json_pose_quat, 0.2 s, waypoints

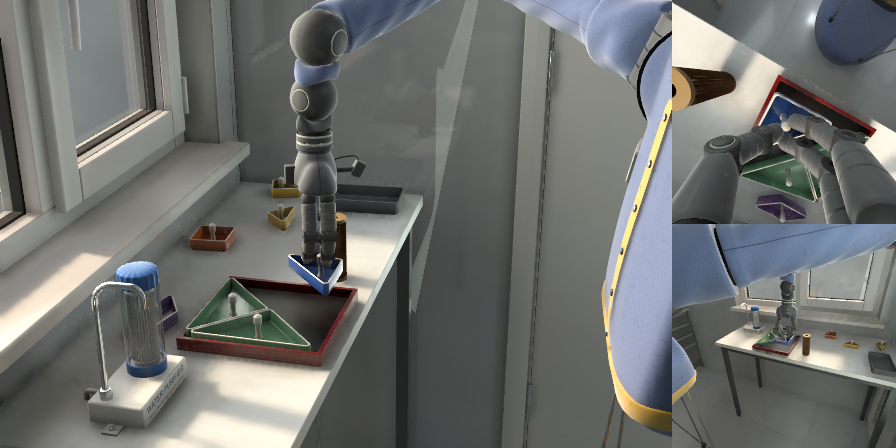R 626 -316 104, 0 6 -100, -37 93 6, 0, tips 0 -12 176, 15 15 179, -15 4 175. Base. Camera 282 1115 746, 20 -91 -37, -98 -20 -2
{"arm": {"position": [0.626, -0.316, 0.104], "rotation": [0.006, -0.186, 0.982, 0.031], "gripper": 0.000, "thumb": [0.000, -0.012, 0.176], "index": [0.015, 0.015, 0.179], "middle": [-0.015, 0.004, 0.175]}, "base": [0.000, 0.000, 0.000]}

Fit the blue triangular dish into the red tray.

{"arm": {"position": [0.614, -0.312, 0.086], "rotation": [0.001, -0.165, 0.986, 0.034], "thumb": [0.000, -0.004, 0.173], "index": [0.015, 0.004, 0.175], "middle": [-0.015, 0.003, 0.175]}}
